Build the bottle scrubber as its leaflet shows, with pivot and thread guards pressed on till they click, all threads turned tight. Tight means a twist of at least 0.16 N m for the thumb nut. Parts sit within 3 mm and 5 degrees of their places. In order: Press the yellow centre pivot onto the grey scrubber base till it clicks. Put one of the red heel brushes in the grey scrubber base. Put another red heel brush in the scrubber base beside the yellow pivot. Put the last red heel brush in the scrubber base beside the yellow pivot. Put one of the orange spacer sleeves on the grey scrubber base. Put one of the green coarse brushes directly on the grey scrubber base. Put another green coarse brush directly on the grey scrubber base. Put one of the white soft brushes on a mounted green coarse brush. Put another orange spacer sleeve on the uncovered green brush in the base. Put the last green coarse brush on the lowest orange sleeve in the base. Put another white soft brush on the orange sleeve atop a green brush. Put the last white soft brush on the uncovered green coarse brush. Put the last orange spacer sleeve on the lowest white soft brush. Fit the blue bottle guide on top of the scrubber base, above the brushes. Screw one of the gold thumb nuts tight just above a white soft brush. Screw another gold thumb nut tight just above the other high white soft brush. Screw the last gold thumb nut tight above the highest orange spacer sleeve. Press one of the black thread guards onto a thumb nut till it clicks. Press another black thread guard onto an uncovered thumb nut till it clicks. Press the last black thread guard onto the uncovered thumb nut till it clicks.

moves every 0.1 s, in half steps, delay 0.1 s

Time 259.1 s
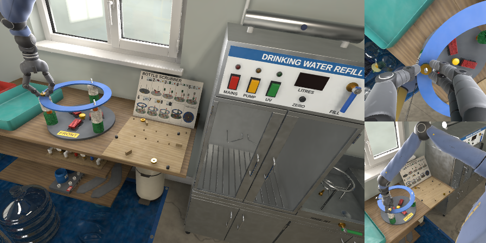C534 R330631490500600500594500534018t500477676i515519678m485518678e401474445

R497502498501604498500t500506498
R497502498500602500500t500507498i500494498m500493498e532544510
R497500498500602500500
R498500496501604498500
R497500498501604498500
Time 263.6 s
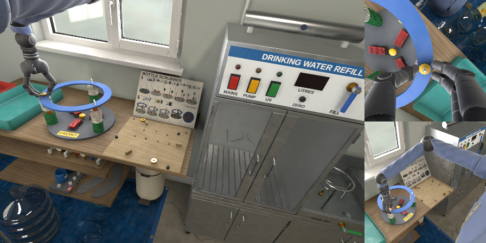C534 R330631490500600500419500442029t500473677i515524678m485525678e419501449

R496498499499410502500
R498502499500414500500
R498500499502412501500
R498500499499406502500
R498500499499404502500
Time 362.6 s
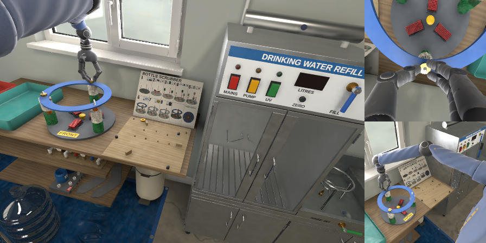C534 R373629545500600499400500506011t500480676i515512678m485515678e416511449

Rt500496500i500510500m500507500
Rt500493501i500512500m500510501
R497502498t500493501i500513500
Rt500496500i500507500
Rt500499500i500503500
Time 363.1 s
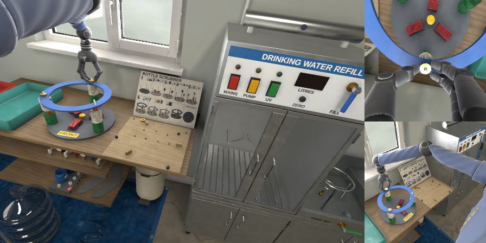C534 R373629545500600499400500506029t500473677i515525678m485524678e416511449

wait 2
R498500499
R500500500t500505500i500495500m500494500
hold
Rt500505500i500495500m500494500
Rt500505500i500495500m500494500
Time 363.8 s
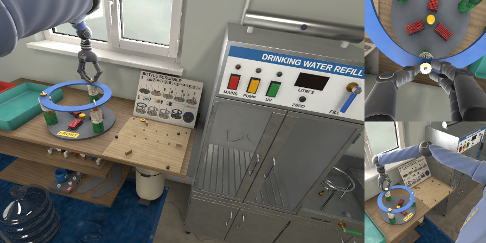C534 R373629545500600499400500506020t500478677i515521678m485520678e415511449

Rt500502500i500495500m500494500
Rt500500499i500495500m500494500
Rt500499499i500495500m500499499
Rt500505498i500498499m500496498
R499500497t500508498i500498499m500496498
hold
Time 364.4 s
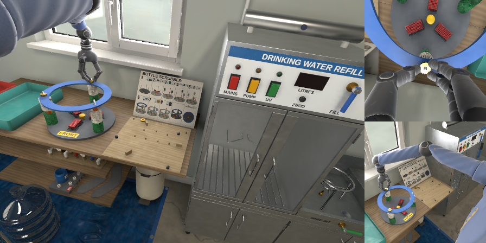C534 R373629545500600499400500506014t500479676i515516678m485515678e415511449

R498500496500508500500t500505499i500498499
R498502496500528500500m500496499
R498504496500546500500t500502500i500498499
R497506498501552498500t500503499i500498499
R499508497501554498500i500497499m500495498
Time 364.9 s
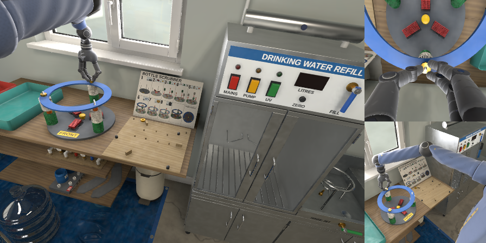C534 R373628545500600500404500529007t500485675i515515677m485514678e416514449

R498510499500554500500t500503499i500497499e497518501
R499510497500552500500t500504499i500496499m500494498
R497500498500496500500t500504499m500494498
hold
Rt500505499i500494498m500494498
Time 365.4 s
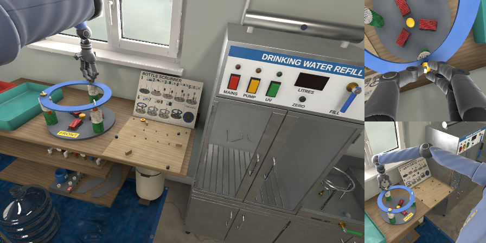C534 R373628545500600500414501551004t500486674i515514677m485512677e416515449

Rt500507498i500493498m500493498
hold
Rt500509497i500491497m500492497
R498500496
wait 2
R497500498
Rm500491496
Rt500506497i500493497m500494497
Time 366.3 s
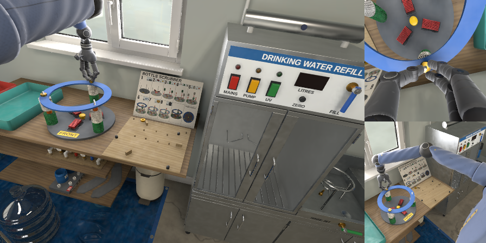C534 R373628545500600500414500551004t500487675i515514678m485511678e416515449

Rt500498500i500501499m500502499
Rt500490501i500508500m500511500
Rt500487502i500511501m500514501
Rt500487502i500510501m500512501
Rt500493501
Rt500498500i500502500m500502500
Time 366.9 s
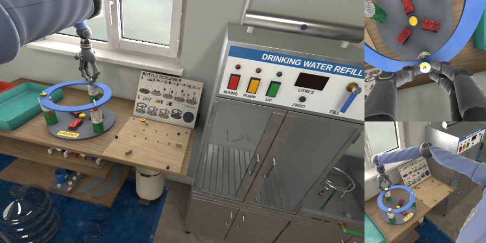C534 R373628545500600500414500551028t500474677i515524678m485524678e416515449

Rt500501500i500499500m500499500
R499500497500484500500t500505500i500495500m500495500
R499502497500458500500t500505500
R498504496500442500500t500505500i500495500m500495500
R498504496500438500500t500505500i500495500m500495500
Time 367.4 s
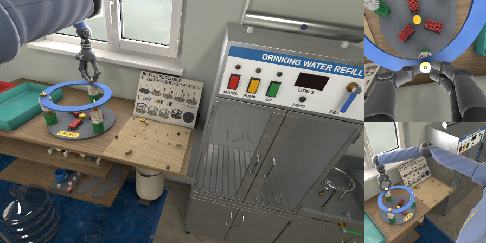C534 R373629545500600500405500532022t500477677i515521678m485521678e416513449

R498502496500454500500t500505500i500495500m500495500
R497500498500480500500t500500499i500499500m500495500
Rt500499500m500495500
Rt500504499i500497499m500499499
Rt500507498i500495498m500498498
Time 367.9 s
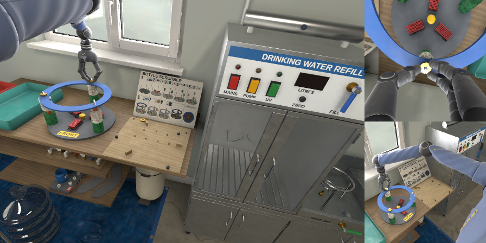C534 R373629545500600500400500505016t500478677i515518678m485515679e415512449

Rt500503499i500498499m500500499
Rt500499500i500501501m500500501
Rt500496500i500503501m500503501
Rt500495500i500505501m500504501
Rt500494500i500506500m500505500
Rt500491500i500510500m500512500
